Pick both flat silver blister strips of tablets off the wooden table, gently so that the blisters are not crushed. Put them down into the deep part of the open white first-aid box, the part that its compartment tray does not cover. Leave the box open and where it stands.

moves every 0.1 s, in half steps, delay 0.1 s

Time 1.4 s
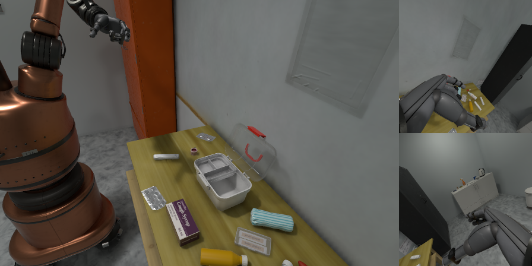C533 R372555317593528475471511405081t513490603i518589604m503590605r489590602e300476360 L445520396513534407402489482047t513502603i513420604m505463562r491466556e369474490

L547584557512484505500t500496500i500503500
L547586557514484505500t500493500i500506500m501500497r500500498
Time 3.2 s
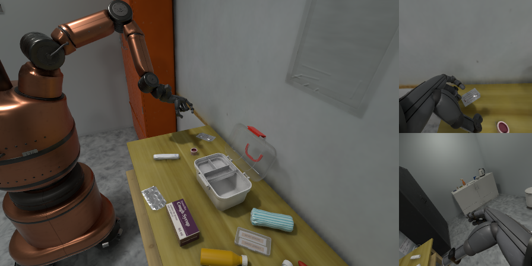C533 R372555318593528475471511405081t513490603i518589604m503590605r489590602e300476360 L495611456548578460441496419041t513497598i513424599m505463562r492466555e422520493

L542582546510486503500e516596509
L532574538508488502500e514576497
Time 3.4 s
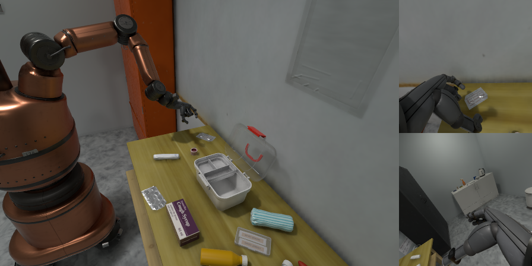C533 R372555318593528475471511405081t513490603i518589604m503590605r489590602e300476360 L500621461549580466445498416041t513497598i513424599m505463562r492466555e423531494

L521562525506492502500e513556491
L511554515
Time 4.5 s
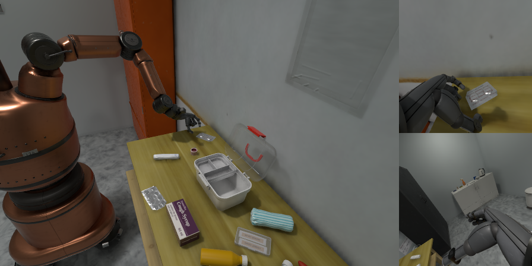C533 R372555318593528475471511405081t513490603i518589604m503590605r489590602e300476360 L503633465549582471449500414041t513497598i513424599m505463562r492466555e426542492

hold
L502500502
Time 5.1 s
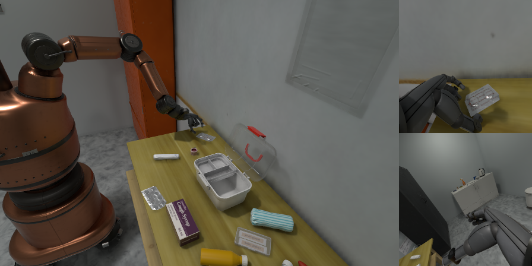C533 R372555318593528475471511405081t513490603i518589604m503590605r489590602e300476360 L508636468549582471449500414041t513497598i513424599m505463562r492466555e427545491

L516526509
L506526504
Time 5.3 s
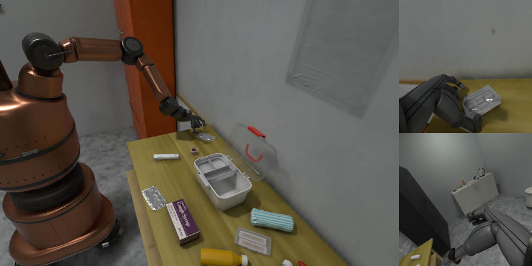C533 R372555317593528475471511405081t513490603i518589604m503590605r489590602e300476360 L510639469549582471449500414041t513497598i513424599m505463562r492466555e427548490

L502524500
L500520500
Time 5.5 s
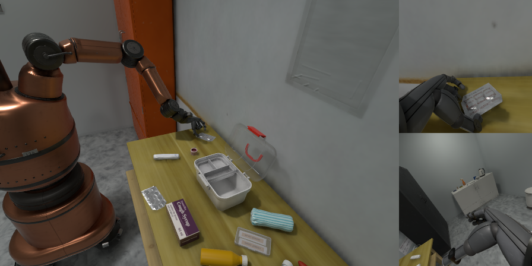C533 R372555318593528475471511405081t513490603i518589604m503590605r489590602e300476360 L510642469549582471449500414041t513497598i513424599m505463562r492466555e427551489

L498516500
L500512500
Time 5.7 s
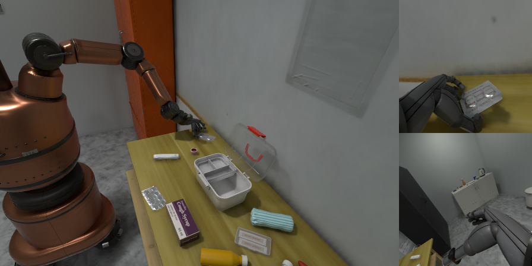C533 R372555318593528475471511405081t513490603i518589604m503590605r489590602e300476360 L510644469549582471449500414041t513497598i513424599m505463562r492466555e427553489

L500508500
hold
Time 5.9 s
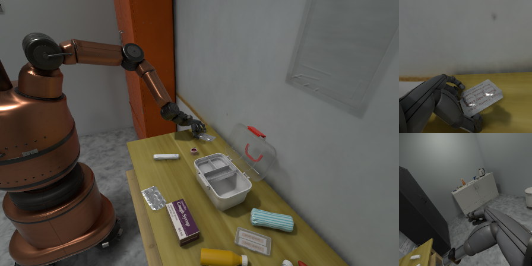C533 R372555318593528475471511405081t513490603i518589604m503590605r489590602e300476360 L510644469549582471449500414041t513497598i513424599m505463562r492466555e427553489

hold
L500510500t499497497i499505494
L500516500t499495494
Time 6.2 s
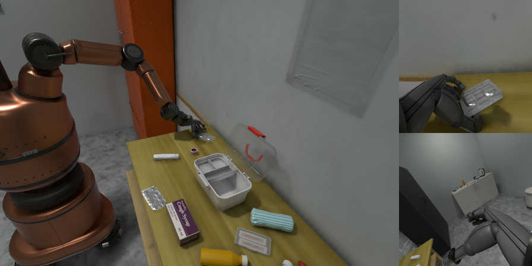C533 R372555317593528475471511405081t513490603i518589604m503590605r489590602e300476360 L510644469549582471449500414041t513497598i513424599m505463562r492466555e427553489

Li500505494
Lt497495496i500505497
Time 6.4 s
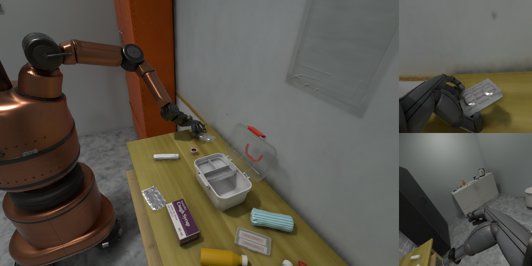C533 R372555317593528475471511405081t513490603i518589604m503590605r489590602e300476360 L510645469549582470449500414037t515496595i513428595m505463562r492466555e427554488

Lt499493497i500505498
Lt499496499i499500500
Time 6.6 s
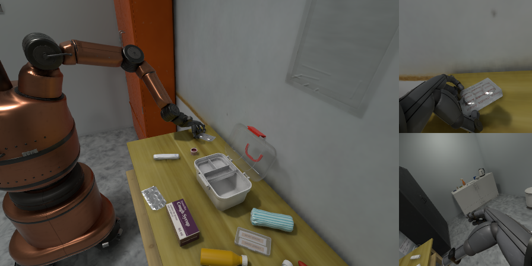C533 R372555317593528475471511405081t513490603i518589604m503590605r489590602e300476360 L511646469549582471449500414034t514493592i513430592m505463562r492466555e427555488

L498500500i500502500m500500499r500500499
L498496502m500500497r500500498
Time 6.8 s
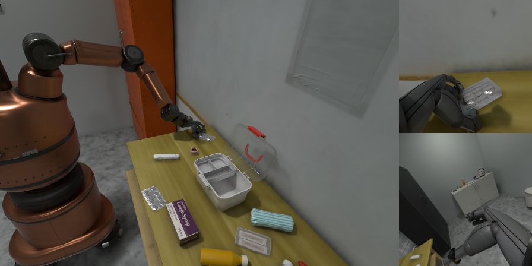C533 R372555317593528475471511405081t513490603i518589604m503590605r489590602e300476360 L510646469549582471449500414031t514490591i513429592m505463562r492466555e427555488

L500494502t499498500i501506499
Lm500500497r500500498
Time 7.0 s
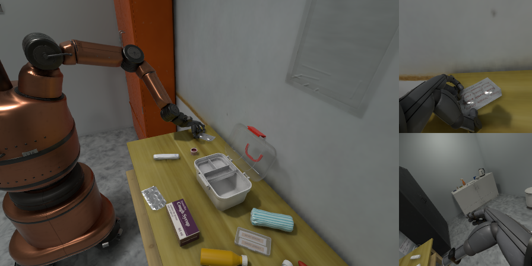C533 R372555318593528475471511405081t513490603i518589604m503590605r489590602e300476360 L510646469549582471449500414031t514490591i513430592m505463561r492466555e427555488

L500496500
hold
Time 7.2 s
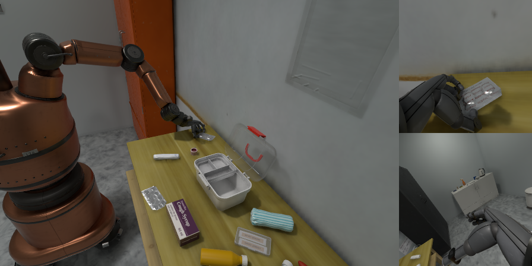C533 R372555318593528475471511405081t513490603i518589604m503590605r489590602e300476360 L510645469549582471449500414031t513491592i513431592m505463559r492466553e427554488

L500496500t500496499i500503499m500500499r500499498
hold
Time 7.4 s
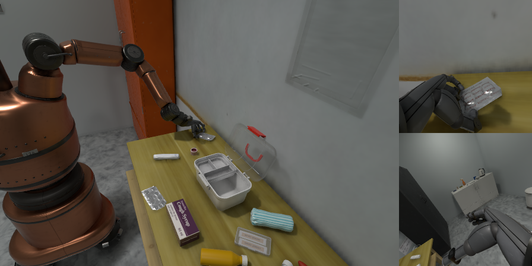C533 R372555318593528475471511405081t513490603i518589604m503590605r489590602e300476360 L510645469549582471449500414031t513491592i513431592m505463558r492466553e427554489

hold
L498498500
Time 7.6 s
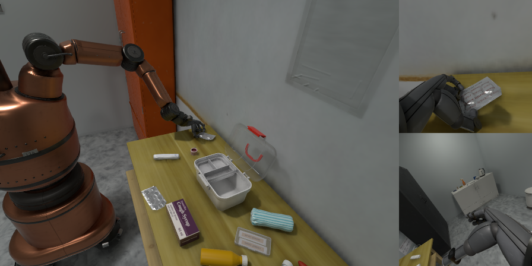C533 R372555318593528475471511405081t513490603i518589604m503590605r489590602e300476360 L510645469549582471449500414031t514490591i513430591m505463558r492465551e427554489

L498496500
L500492500
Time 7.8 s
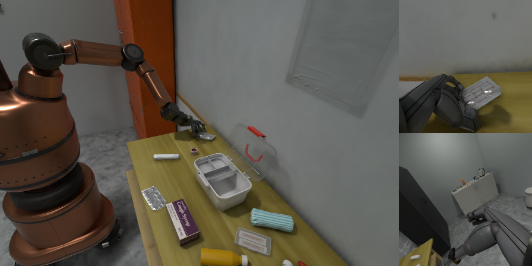C533 R372555318593528475471511405081t513490603i518589604m503590605r489590602e300476360 L510645469549582471449500414030t514490591i513430591m505463558r492465551e427553489

L500486500
L500478500
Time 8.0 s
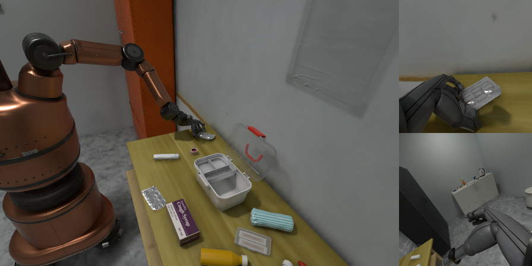C533 R372555318593528475471511405081t513490603i518589604m503590605r489590602e300476360 L510644469549582471449500414030t514490591i513430591m505463558r492465551e427553489

L500468500
L500460498502502500500
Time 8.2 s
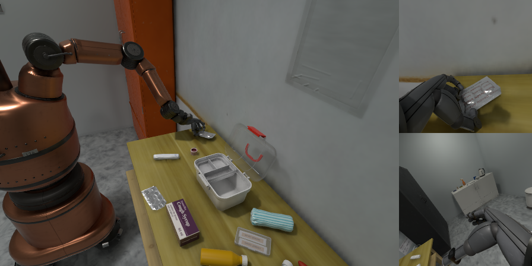C533 R372555318593528475471511405081t513490603i518589604m503590605r489590602e300476360 L510641469549582471449500414030t514490591i513430591m505463558r492465551e427550490

L500450496506508500500e504452502
L500442492512514501500e502446502
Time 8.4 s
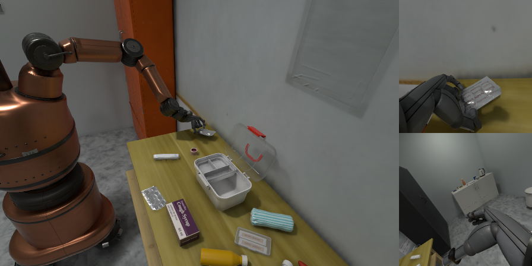C533 R372555318593528475471511405081t513490603i518589604m503590605r489590602e300476360 L510638469549582471448501414030t514490591i513430591m505463558r492465551e427548490

L503432474520522501500e500446500
L509424454524528499500e500454498
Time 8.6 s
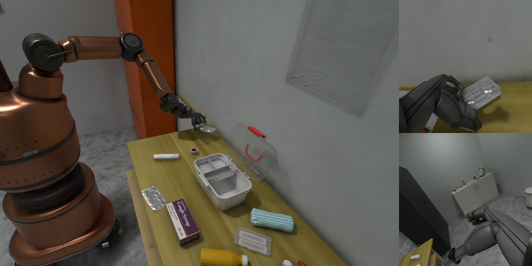C533 R372555318593528475471511405081t513490603i518589604m503590605r489590602e300476360 L510629468547584473442506418030t514490591i513430591m505463558r492465551e427538490

L512428427532538500500e507460486
L515434409538544500500e516468473
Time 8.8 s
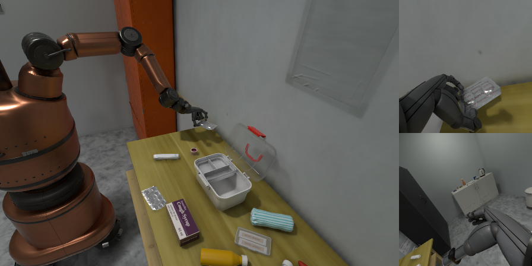C533 R372555318593528475471511405081t513490603i518589604m503590605r489590602e300476360 L511623464545586475436511424030t514490591i513430591m505463558r492465551e427536490

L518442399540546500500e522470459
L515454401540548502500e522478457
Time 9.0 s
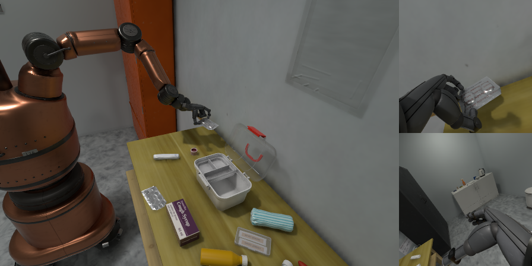C533 R372555318593528475471511405081t513490603i518589604m503590605r489590602e300476360 L513616454541589480424521438030t514490591i513430591m505463558r492465551e429532487

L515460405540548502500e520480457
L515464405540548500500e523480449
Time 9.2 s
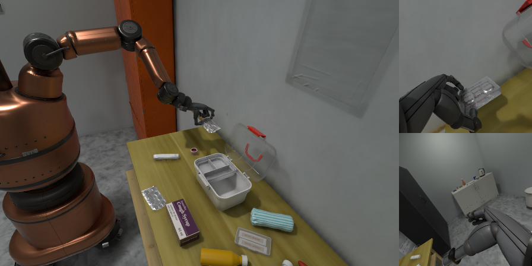C533 R372555317593528475471511405081t513490603i518589604m503590605r489590602e300476360 L514611443537592487415529457030t514490591i513430591m505463558r492465551e431530482

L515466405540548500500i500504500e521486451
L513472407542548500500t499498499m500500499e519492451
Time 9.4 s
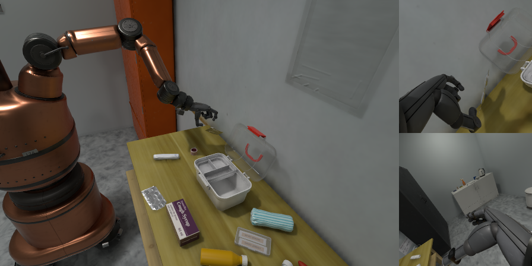C533 R372555318593528475471511405081t513490603i518589604m503590605r489590602e300476360 L516607433535593495408533478027t514487591i513433591m505463558r492465551e434527477

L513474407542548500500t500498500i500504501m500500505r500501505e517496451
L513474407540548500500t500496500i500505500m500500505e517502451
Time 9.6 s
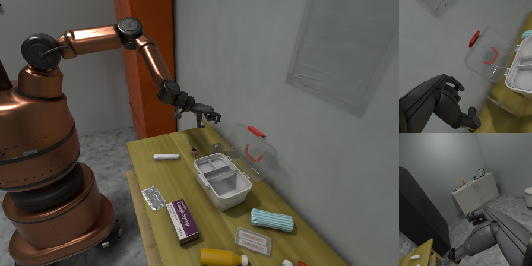C533 R372555317593528475471511405081t513490603i518589604m503590605r489590602e300476360 L518604423535594503406535500025t513487590i513435591m505463558r492465551e436527472

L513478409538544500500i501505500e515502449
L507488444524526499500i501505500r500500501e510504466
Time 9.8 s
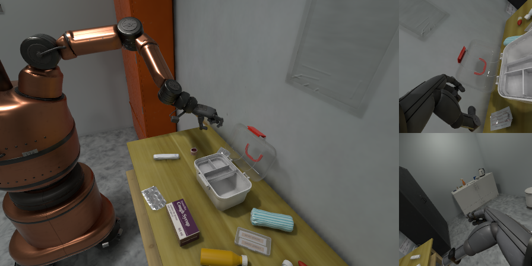C533 R372555318593528475471511405081t513490603i518589604m503590605r489590602e300476360 L519601413536593511408533522022t513485590i514437591m505464561r492466554e438527466

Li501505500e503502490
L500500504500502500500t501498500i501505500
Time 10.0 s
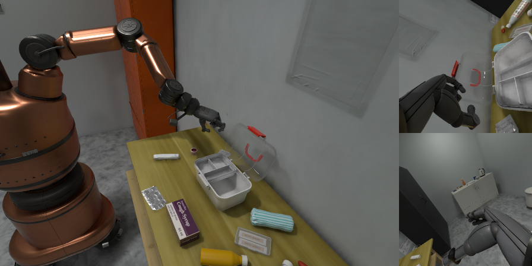C533 R372555317593528475471511405081t513490603i518589604m503590605r489590602e300476360 L520600406537591517412530536018t513483590i514441591m505463563r492466556e439527462

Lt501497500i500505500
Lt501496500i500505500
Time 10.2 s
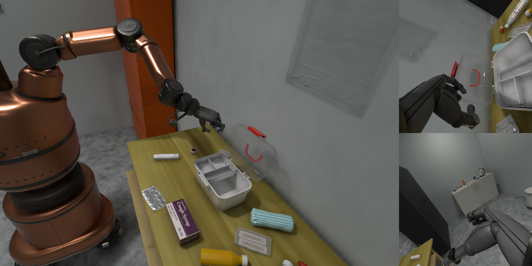C533 R372555318593528475471511405081t513490603i518589604m503590605r489590602e300476360 L520600406538591516412530536015t514482591i515444591m505463563r492466556e439527462

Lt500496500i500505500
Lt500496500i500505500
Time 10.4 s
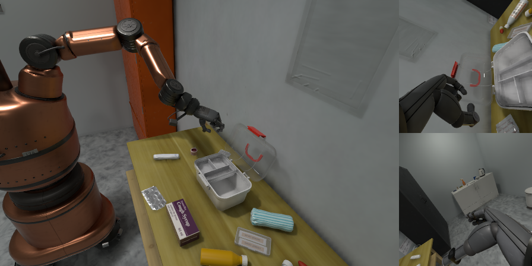C533 R372555317593528475471511405081t513490603i518589604m503590605r489590602e300476360 L520600406538591516412530536012t514479591i515447591m505463563r492466556e439527462

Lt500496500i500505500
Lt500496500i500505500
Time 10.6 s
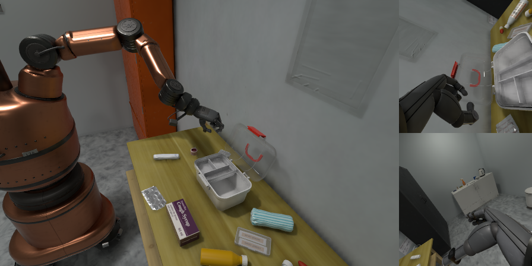C533 R372555317593528475471511405081t513490603i518589604m503590605r489590602e300476360 L520600406538591516412530536009t514478591i515449592m505463563r492466556e439527462

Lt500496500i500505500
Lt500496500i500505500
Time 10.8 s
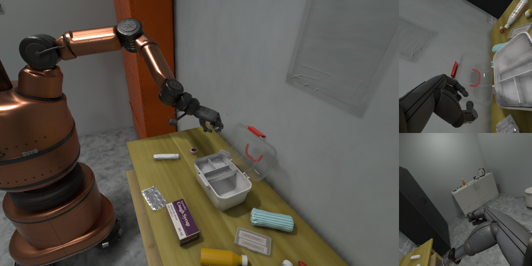C533 R372555317593528475471511405081t513490603i518589604m503590605r489590602e300476360 L520600406538591516412530536005t514475591i515452592m505463563r492466556e439527462

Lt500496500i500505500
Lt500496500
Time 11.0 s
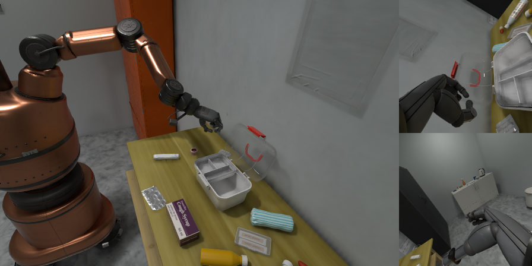C533 R372555317593528475471511405081t513490603i518589604m503590605r489590602e300476360 L520600406538591516412530536002t514473591i516455592m505463563r492466556e439527462

L500502502t500504500i499490500
L499512512504500500500t499516500i497477499
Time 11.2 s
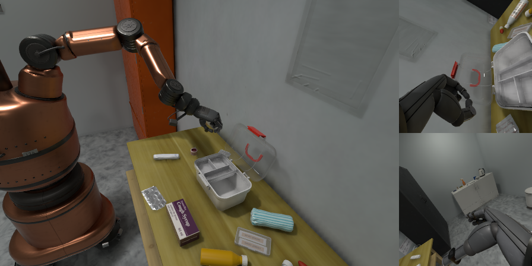C533 R372555317593528475471511405081t513490603i518589604m503590605r489590602e300476360 L520600406538591516412530536000t514471591i516457592m505463563r492466556e439527462

L497524524508502502500t499524506i497468507
L496534532510504503500t499521507e499526520
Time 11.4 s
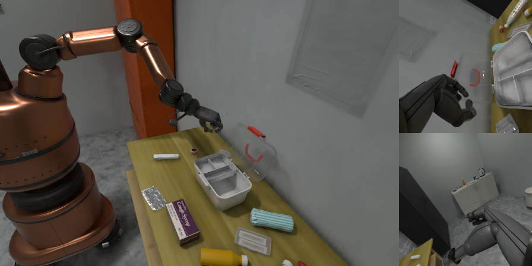C533 R372555317593528475471511405081t513490603i518589604m503590605r489590602e300476360 L520601407537591517412529537008t514476591i515448592m505463563r492466556e439528462

L496542536514504505500t499513505e499532520
L497552546520504507500t499506502e499530514
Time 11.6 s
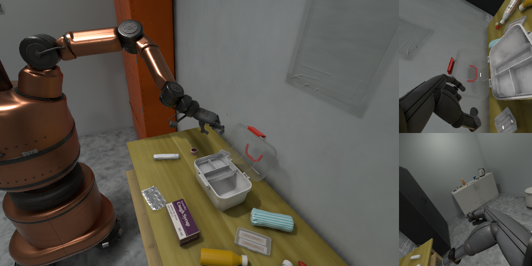C533 R372555317593528475471511405081t513490603i518589604m503590605r489590602e300476360 L519606412536591521412526540036t513493597i513426599m505463563r492466556e439532465

L497560552524506507500e499538514
L499568556528506508500e500540508
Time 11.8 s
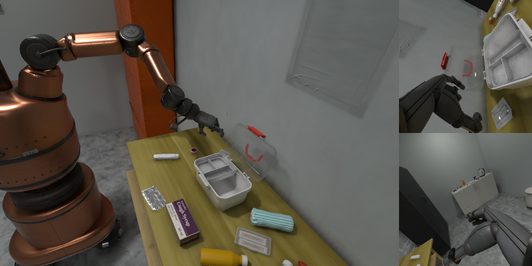C533 R372555318593528475471511405081t513490603i518589604m503590605r489590602e300476360 L519610416535590526412522542040t513496598i513424599m505463563r492466556e439533466

L503570554528506508500
L512562541524506507500
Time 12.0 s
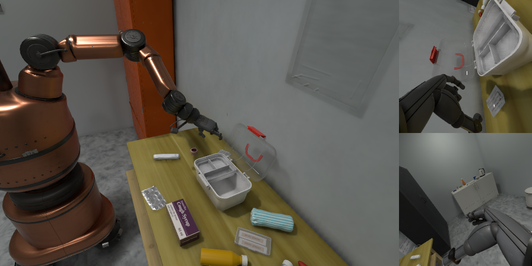C533 R372555318593528475471511405081t513490603i518589604m503590605r489590602e300477360 L519620424532587536413513547041t513497598i513424599m505463563r492466556e439540466

L519554527520504505500e505544478
L523542511514504505500e503548478
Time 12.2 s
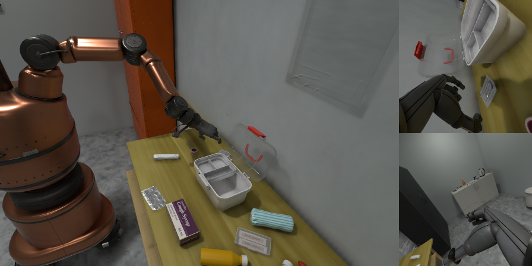C533 R372555318593528475471511405081t513490603i518589604m503590605r489590602e300476360 L521626428531585543413506550041t513497598i513424599m505463563r492466556e439544464

L526534505510502503500e504542472
L524526501508502502500e504534470
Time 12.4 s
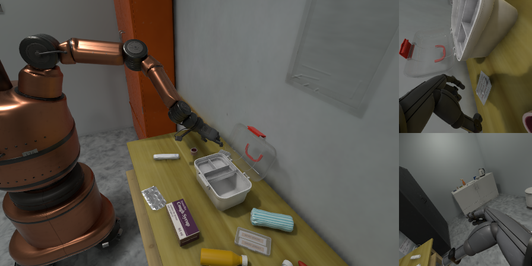C533 R372555317593528475471511405081t513490603i518589604m503590605r489590602e300476360 L523630429530584546414503551041t513497598i513424599m505463563r492466556e440547463

L520520499e501524474
L510510499502500500500
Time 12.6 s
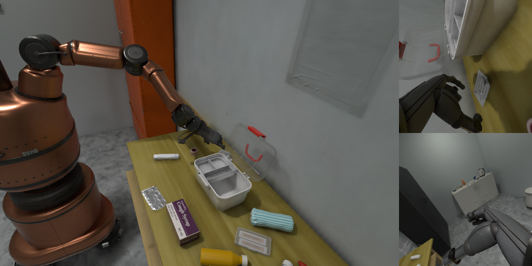C533 R372555318593528475471511405081t513490603i518589604m503590605r489590602e300476360 L525633429530582548414501552041t513497598i513424599m505463563r492466556e440551459

hold
L500498500
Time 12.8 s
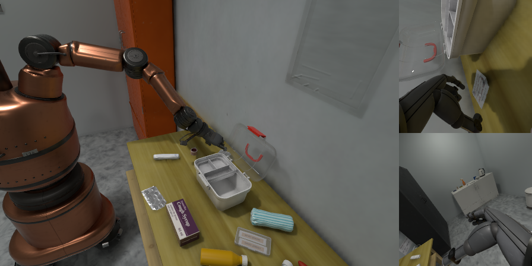C533 R372555317593528475471511405081t513490603i518589604m503590605r489590602e300476360 L527634429529582549414500552041t513497598i513424599m505463563r492466556e440552457

hold
L504502496
L515514487500502500500
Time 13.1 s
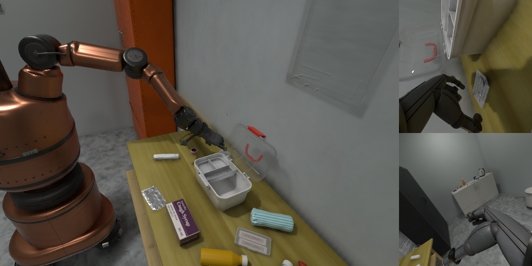C533 R372555318593528475471511405081t513490603i518589604m503590605r489590602e300476360 L527634429530582549414500551041t513497598i513424599m505463563r492466556e440553457

L521524477
L515530477
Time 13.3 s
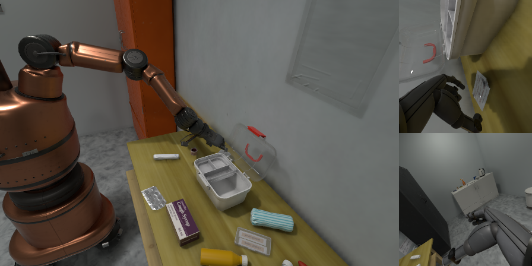C533 R372555318593528475471511405081t513490603i518589604m503590605r489590602e300476360 L529637427530582549415500552041t513497598i513424599m505463563r492466556e440556452

L505530480
L499528486
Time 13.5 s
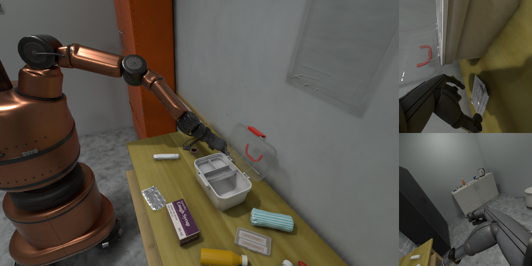C533 R372555317593528475471511405081t513490603i518589604m503590605r489590602e300476360 L530640425530582549415500552041t513497598i513424599m505463563r492466556e440560448

L497524490
L498520496
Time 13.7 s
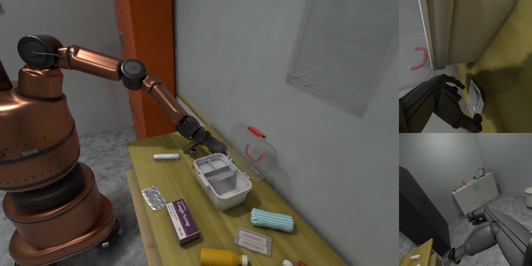C533 R372555318593528475471511405081t513490603i518589604m503590605r489590602e300476360 L530643423530582549415500552041t513497598i513424599m505463563r492466556e439563446

L498516496e497506484
Le501498488
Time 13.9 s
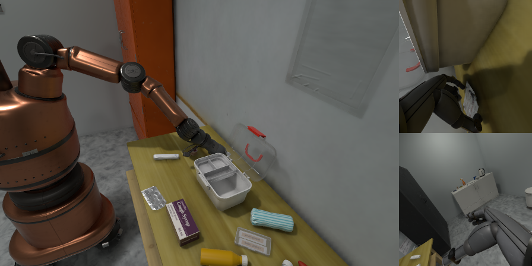C533 R372555317593528475471511405081t513490603i518589604m503590605r489590602e300476360 L530645423530582549415500552041t511497598i512424599m505463563r492466556e439563444

hold
Lt503501501
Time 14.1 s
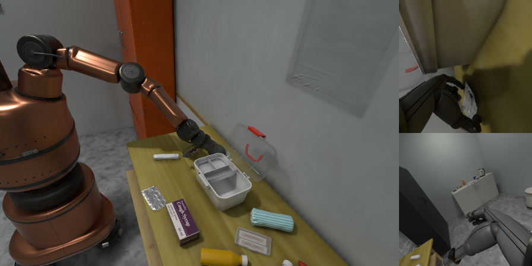C533 R372555317593528475471511405081t513490603i518589604m503590605r489590602e300476360 L530645423530582549415500552041t511497598i512424599m505463563r492466556e439563444

hold
L498508500t503497497i501505494
L498514500t502495494e499504490
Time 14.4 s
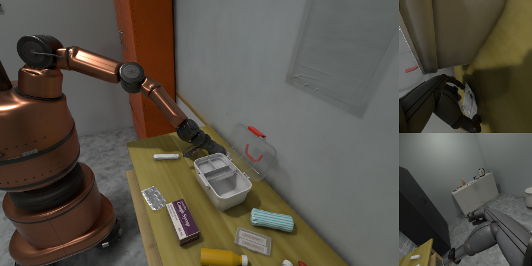C533 R372555318593528475471511405081t513490603i518589604m503590605r489590602e300476360 L530645422530582549415500552041t511497598i512424599m505463563r492466556e439563444

L500518500i500505494e497504482
Lt503495495i500505497
